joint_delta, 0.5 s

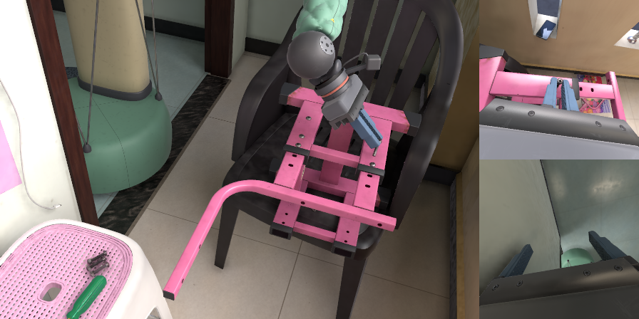R joints 71 11 -62 75 64 -107 56, 885 69 895, 0 0 -100, 0 -100 0, 110. L joints -48 67 31 99 22 -73 -85, 447 961 695, 8 73 -68, 99 -12 -1, 10. Torso joints 583. Camera 1232 916 1277, -72 -21 -66, -32 95 5

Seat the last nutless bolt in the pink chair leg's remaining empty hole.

L504501489496498505506490
